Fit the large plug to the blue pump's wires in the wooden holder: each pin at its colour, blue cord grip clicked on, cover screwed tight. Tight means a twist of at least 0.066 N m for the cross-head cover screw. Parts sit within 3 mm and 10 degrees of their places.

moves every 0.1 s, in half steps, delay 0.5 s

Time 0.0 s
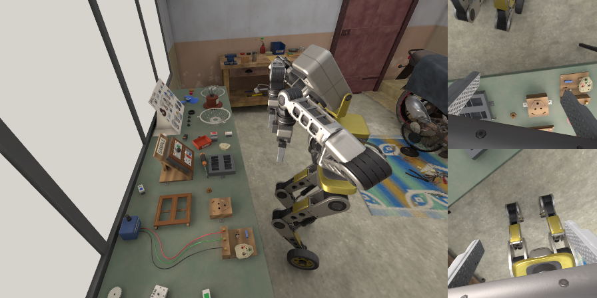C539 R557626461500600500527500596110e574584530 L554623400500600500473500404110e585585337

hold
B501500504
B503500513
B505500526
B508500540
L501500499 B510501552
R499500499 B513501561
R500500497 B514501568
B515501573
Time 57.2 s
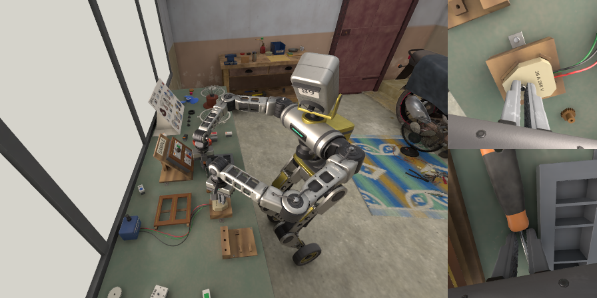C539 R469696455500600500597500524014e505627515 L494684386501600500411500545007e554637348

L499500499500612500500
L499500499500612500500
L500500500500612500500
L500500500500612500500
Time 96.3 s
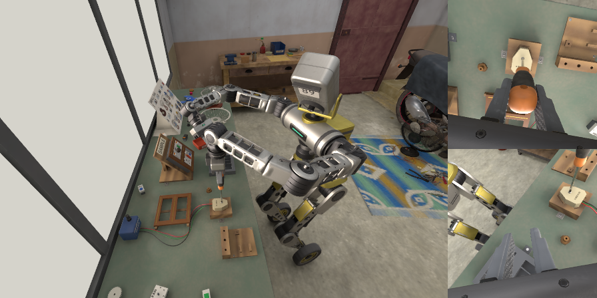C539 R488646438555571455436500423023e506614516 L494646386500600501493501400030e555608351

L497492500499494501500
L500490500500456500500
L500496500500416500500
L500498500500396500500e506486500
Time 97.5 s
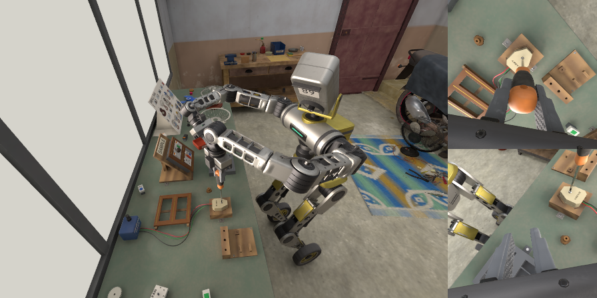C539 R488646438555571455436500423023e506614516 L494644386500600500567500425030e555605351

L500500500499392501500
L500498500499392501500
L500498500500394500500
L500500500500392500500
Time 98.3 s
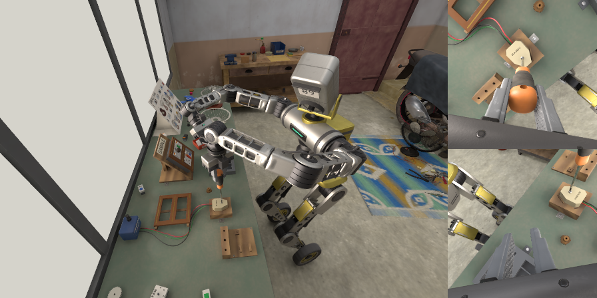C539 R488646438555571455436500423023e506614516 L494644386500600500573500568030e557601352

L500500500500392500500
L500500500500392500500e506482505
L500500500500392500500
L500500500500392500500
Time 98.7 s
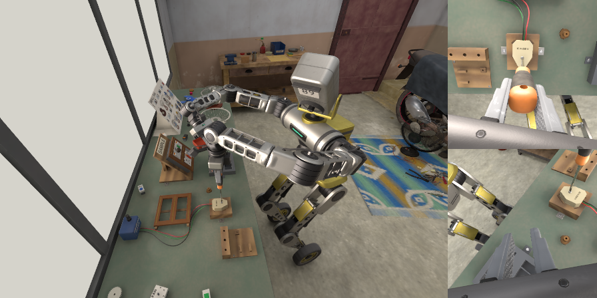C539 R488646438555571455436500423023e506614516 L494644386500600500512500599030e557599353

L500500500500400500500
L501500499500436500500
L504500498
L503506497
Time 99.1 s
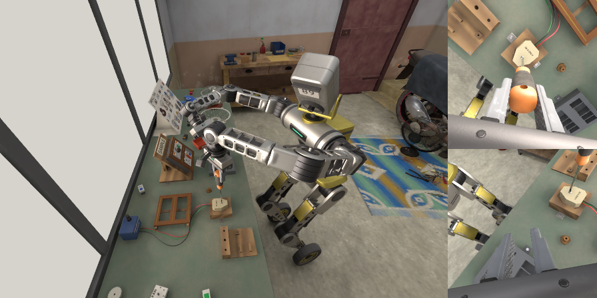C539 R488646438555571455436500423023e506614516 L494644386500600500430500571030e558596354

L500512500500500500500
L499512501
L497504503
L497504503500500500500
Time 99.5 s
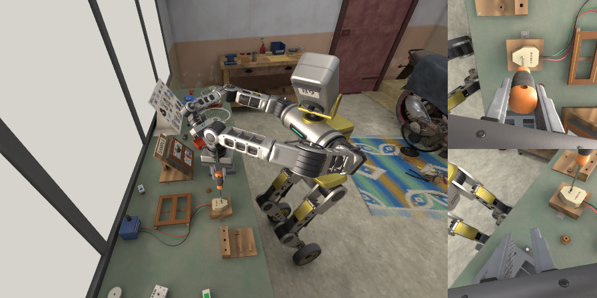C539 R488646438555571455436500423023e506614516 L494644386500600500401500513030e559594354

hold
hold
hold
L497504500501546501500
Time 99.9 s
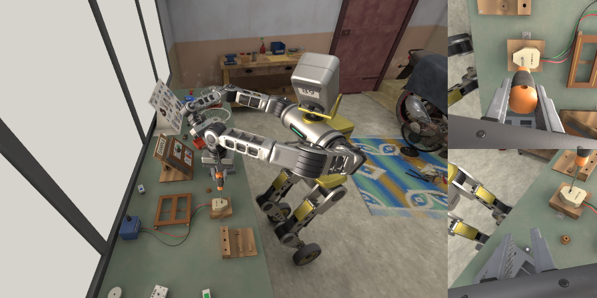C539 R488646438555571455436500423023e506614516 L494646386500600500401500511030e559594354

L497504500501590501500
L499504501501608501500
L499504501501608501500
L499504501501610501500
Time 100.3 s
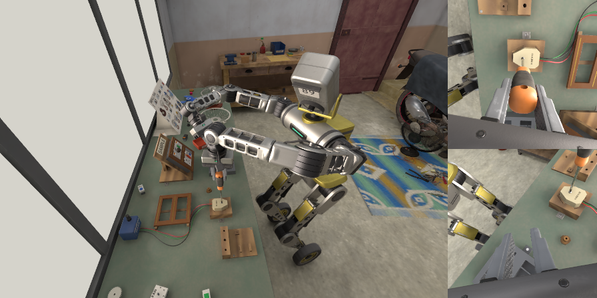C539 R488646438555571455436500423023e506614516 L494646386500600499401500511030e559594355

L499504501503610500500e497510494
L499504501503610500500
L499504501501610499500
L499504501503610500500
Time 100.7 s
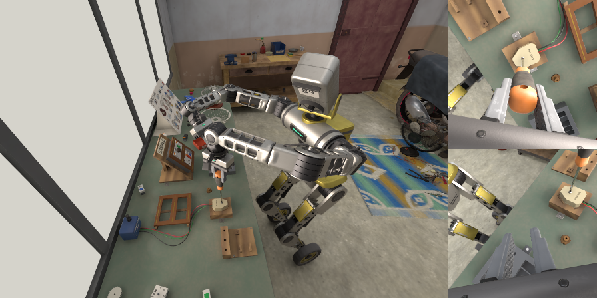C539 R488646438555571455436500423023e506614516 L494646386500600499418501558030e558596354

L500504500503610500500
L501504501503612500500
L501504501500612500500
L500504503501610499500
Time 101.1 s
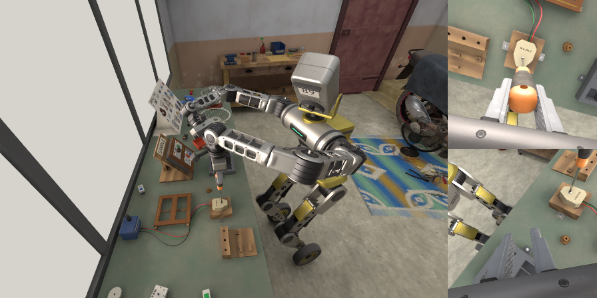C539 R488646438555571455436500423023e506614516 L494646386500600499494501600030e557598353

L500504500501610499500
L500504500501610499500
L500504500501610499500
L500504500501610499500e497508500
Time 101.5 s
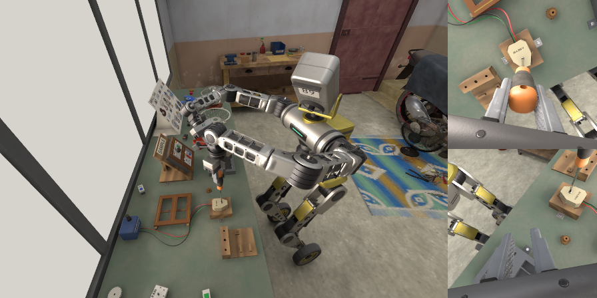C539 R488646438555571455436500423023e506614516 L494646386500600500560501580030e557601352

L500504500500612500500
L501504501500612500500
L500504500500606500500
L500504500500582500500
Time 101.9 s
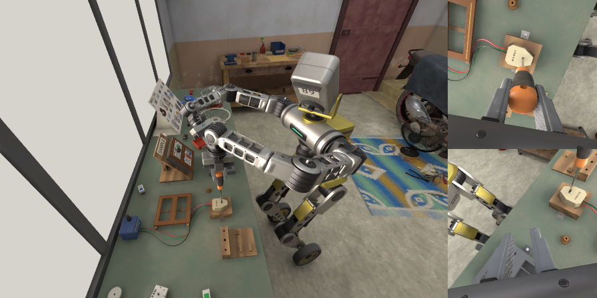C539 R488646438555571455436500423023e506614516 L494646386500600500600500503030e556604351

L500504500500556500500
L500500500500494500500
hold
hold
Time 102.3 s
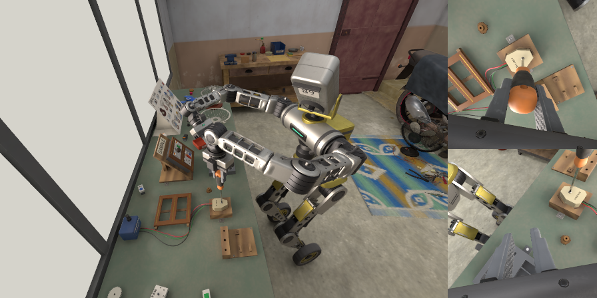C539 R488646438555571455436500423023e506614516 L494646386500600500573500431030e555606351

hold
hold
L500502500500516500500
L499504499500530500500
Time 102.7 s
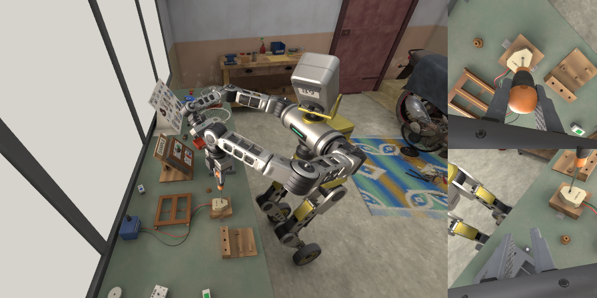C539 R488646438555571455436500423023e506614516 L494646386500600500558500419030e555607351

L499504499500536500500
L499504499499536501500
L500504500499526501500
hold
hold
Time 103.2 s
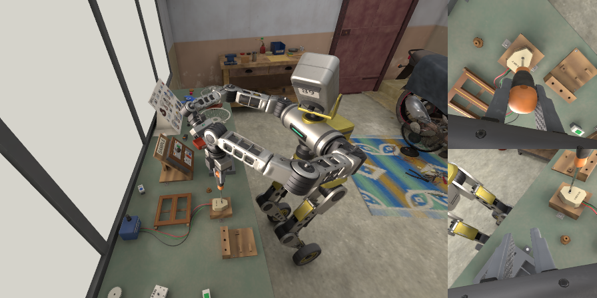C539 R488646438555571455436500423023e506614516 L494646386500600500553500415030e555607351

L497504500499482501500
L497504500499464501500
L499502499500468500500
L499498499500484500500
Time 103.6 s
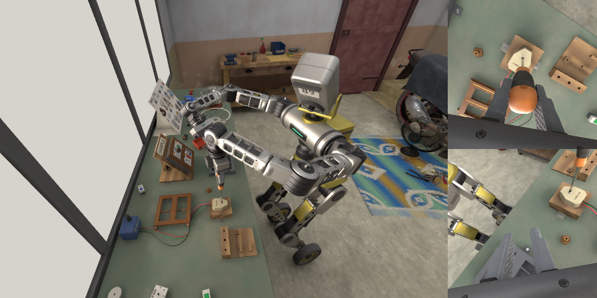C539 R488646438555571455436500423023e506614516 L494646386500600501536501407030e555607351

L499488499
L500476500499494501500
L500464500500480500500
L501460501501462499500
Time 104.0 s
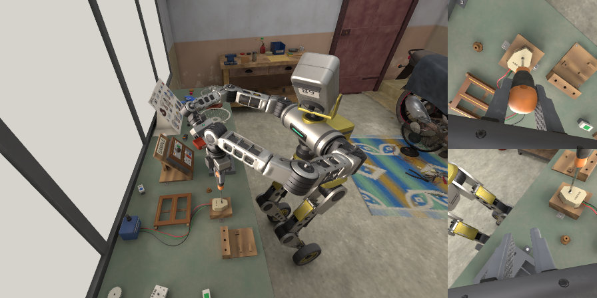C539 R488646438555571455436500423023e506614516 L494646386500600500547500412030e555607351

L512462508507440493500e506472508
L523472516515422487500e516470498
L535490527528410485500e527490468
L541508533538406486500
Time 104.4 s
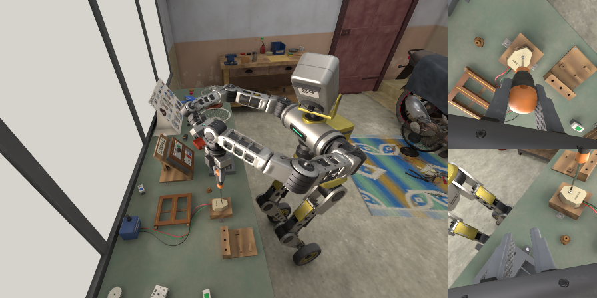C539 R488646438555571455436500423023e506614516 L494642386500600500556500417030e555606351

L544518535545406490500
L541518535547404497500
L536516534547404506500
R501500499 L532514533544406514500
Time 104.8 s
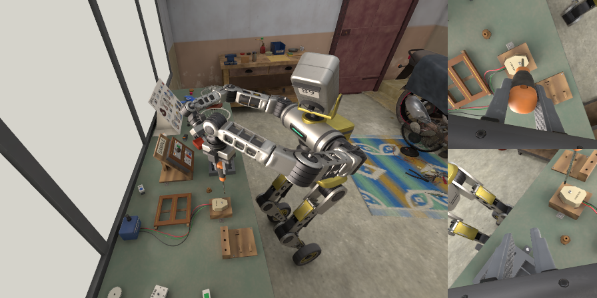C539 R488647438555571455436500423023e506614516 L497635389504600509588501452030e556600353

R507502484 L529512527537416519500
R513502466 L525510520532430519500
R525504438 L516506512522450515500
R533508415 L510504507513470509500
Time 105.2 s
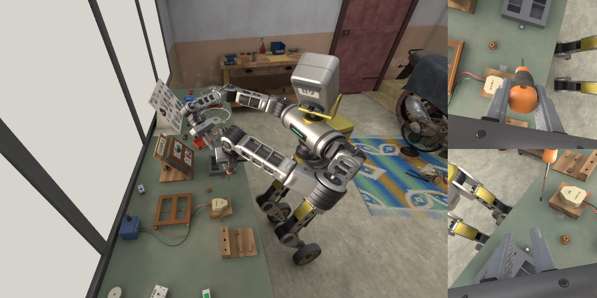C539 R488646438555570455436500423023e506614516 L505638395494593536599501512030e567605338

R537512411 L504500504506486505500
R536516418
R534524441
R531532461
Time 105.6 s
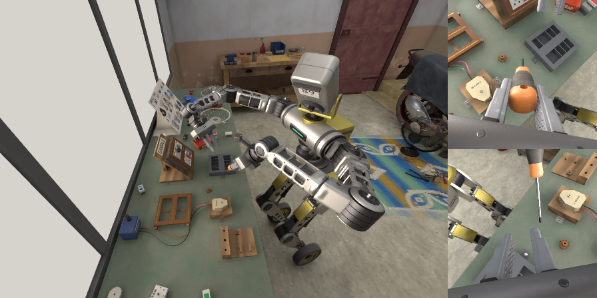C539 R490647433555571455436500423023e506614514 L511641402453576545570501571030e584609325

R526532475
R521528481
R512516490
R504506496500500500477
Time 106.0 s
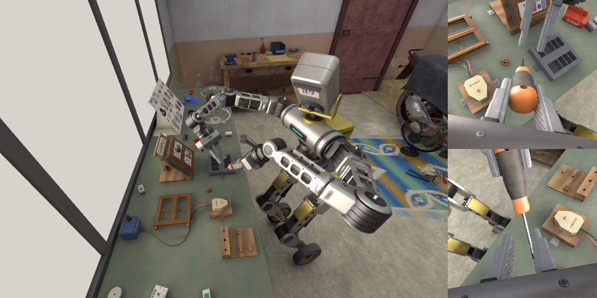C539 R498650415555571455436500423023e504614503 L512642402446572543563501578030e588608323

hold
R499500501
hold
L500500500500498500500
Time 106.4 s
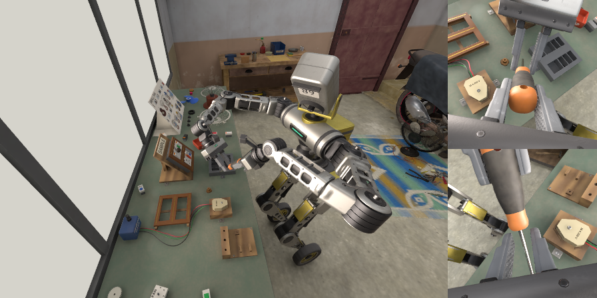C539 R503655410555571455436500423023e503616500 L512642402446573543563501578030e588608323

hold
hold
hold
hold
L500500497
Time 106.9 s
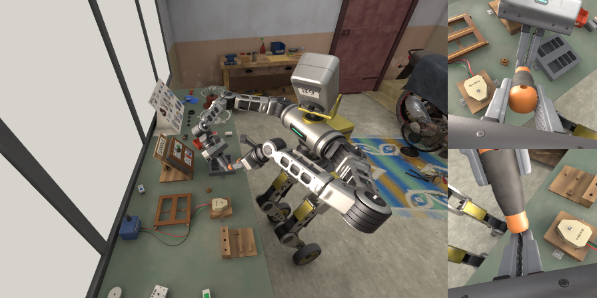C539 R504656410555571455436500423004e503617500 L512642402446573543563500578030e588608323

L498502496
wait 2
L500500497
hold
L500500497499498499516
hold
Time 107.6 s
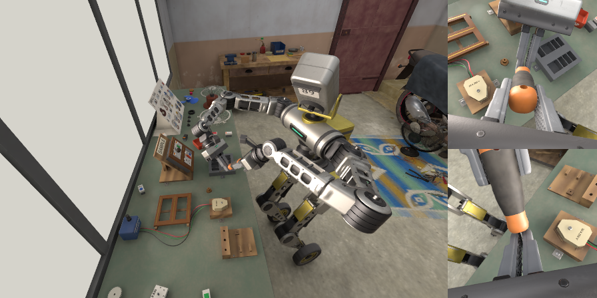C539 R504656410555571455436500423004e503617500 L512642402446572543563500578030e588609323

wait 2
L504494498
L511484491
L525468479
L539452465
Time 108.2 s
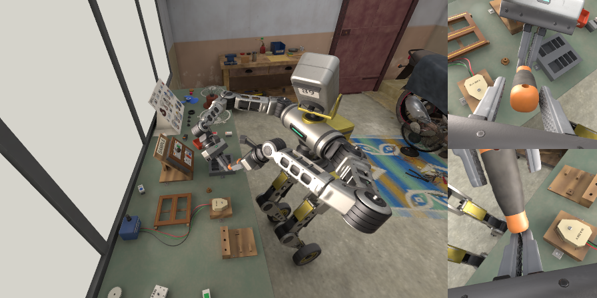C539 R503656410555571455436500423004e503617500 L512642402447573543562500578046e588609323

R499500504501496501500 L544450448
R496502510503486503500 L542466432
R489506520504472507500 L533482432
R481512535507454512500 L521492448
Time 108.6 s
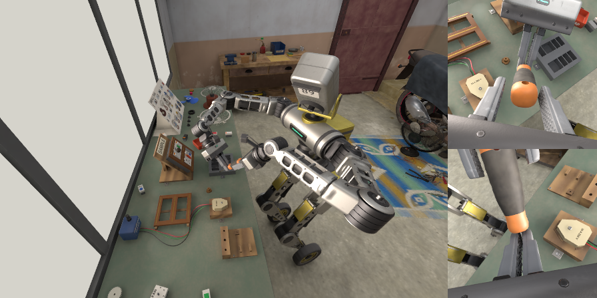C539 R503656410555571455436500423004e503617500 L514639401446573543562500578046e589608323

R473514546508438518500 L510496471
R469516553508428521500 L505500489
R466518556506426522500
R462516555502424524500
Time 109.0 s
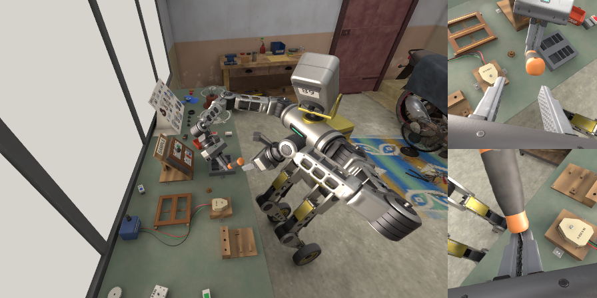C539 R503656411557572460442500419004e503616499 L523631389446573543562500578046e602610319

R461516554499424524500 L499500501
R459516552497424524500e504480493
R458516551494424521500e506472508
R458514548489424520500e504472523
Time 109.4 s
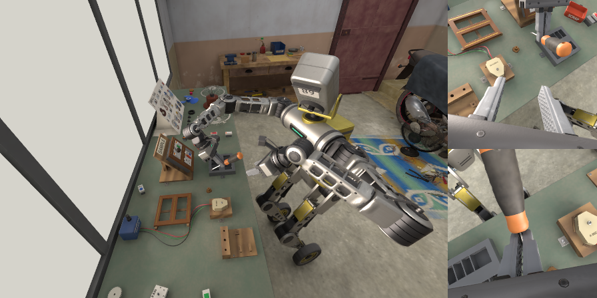C539 R497660421558581490485499401004e503616489 L525630383446573543562500578046e608613317

R459514547486424517500e503480541
R458514545482424516500
R459516544481424515500
R460514539481424512500
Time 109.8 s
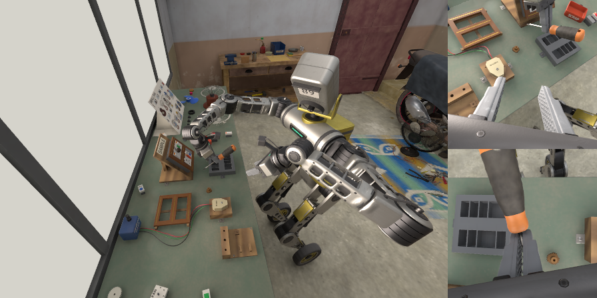C539 R488663432540590517540500408004e504614484 L525630383446573543562500578046e608613317

R464516535479424508500
R467520532477424504500
R471524528479428502500
R477528525480436501500
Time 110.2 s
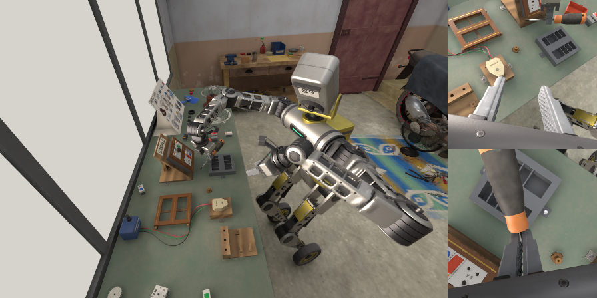C539 R480666441519595523578500438004e504609492 L525630383446573543562500578046e608613317

R482542522486454500500
R485564519493478499500
R491580513
R493584507
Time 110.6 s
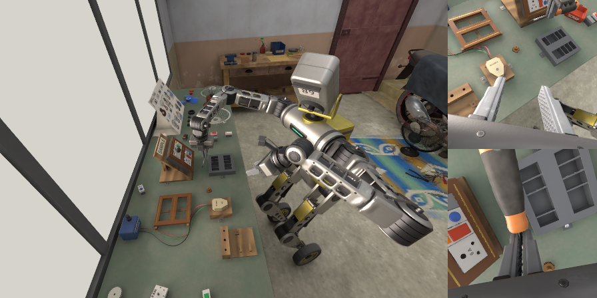C539 R471670450501599511600499496004e505611505 L525630383446573543562500578046e608613317

R499572501
R500552500
R500534500
R500524500
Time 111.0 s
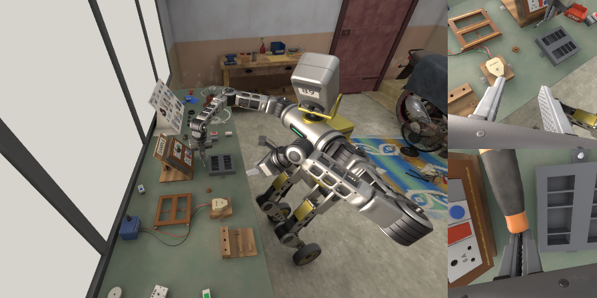C539 R467681454500600503597500524004e505618514 L525630383446573543562500578046e608613317

R501514499
R500506500
R500500500
hold
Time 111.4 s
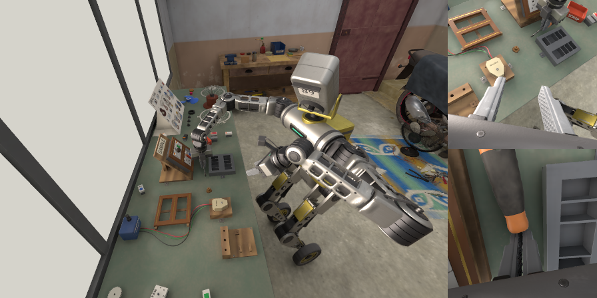C539 R467694454500600503597500524004e504625513 L525630383446573543562500578046e608613317

hold
hold
R500500500500500500510
R500500500500500500509
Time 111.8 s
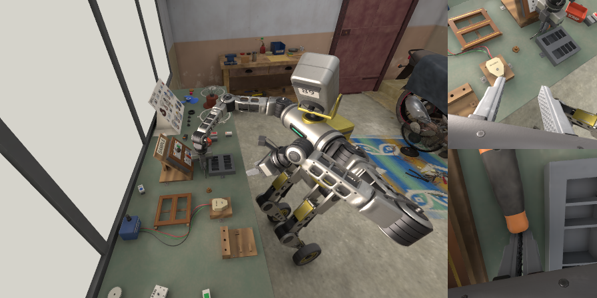C539 R467698454499600503597500524004e504626513 L525630383446573543562500578046e608613317

hold
hold
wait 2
R500498500
R500486500
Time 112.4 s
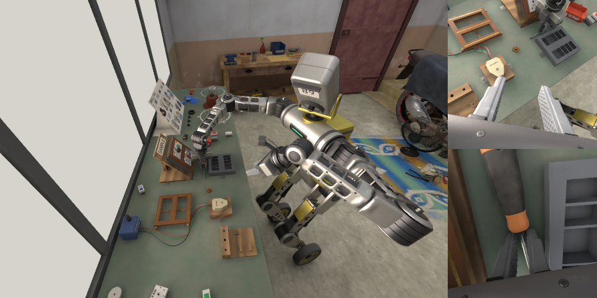C539 R467698454499600503597500524014e504626513 L525630383446573543562500578046e608613317

R500468500
R500442500
R500420500
R500410500
R500412500
R500432500
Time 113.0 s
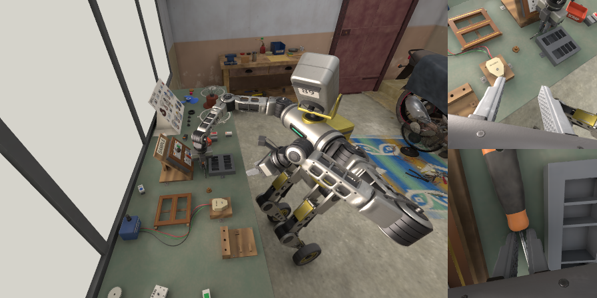C539 R467696454499600503597500524013e504626513 L525630383446573543562500578046e608613317

R500456500
R500482500
R500494500
hold
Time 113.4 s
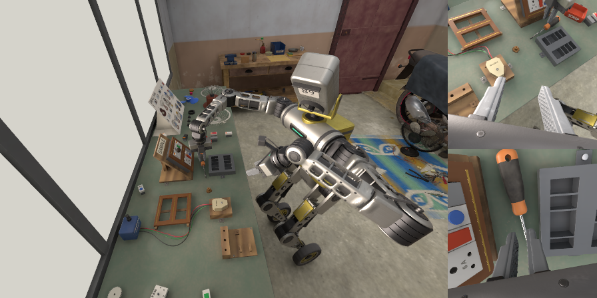C539 R467679454499600503597500524013e505619514 L525630383446573543562500578046e608613317

hold
R500500500500500500533
hold
hold
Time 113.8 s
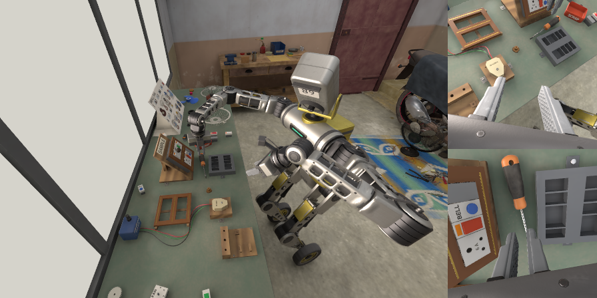C539 R467671454500600503597500524013e506615514 L525630383446573543562500578046e608613317

hold
hold
hold
hold
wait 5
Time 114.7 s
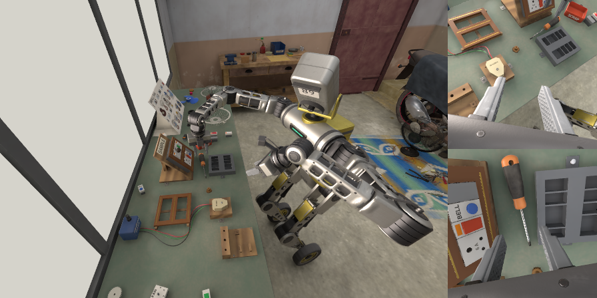C539 R467671454500600503597500524046e506615514 L525630383446573543562500578046e608613317

hold
hold
hold
hold
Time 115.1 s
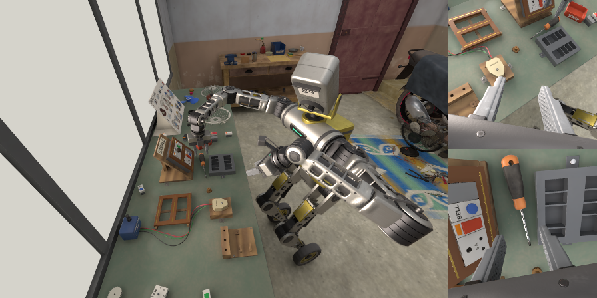C539 R467671454500600503597500524046e506615514 L525630383446573543562500578046e608613317

hold
hold
hold
hold
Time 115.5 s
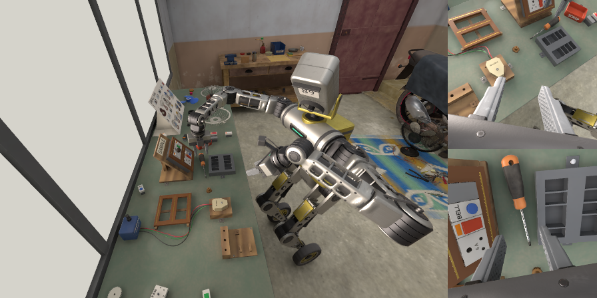C539 R467671454500600503597500524046e506615514 L525630383446573543562500578046e608613317

done
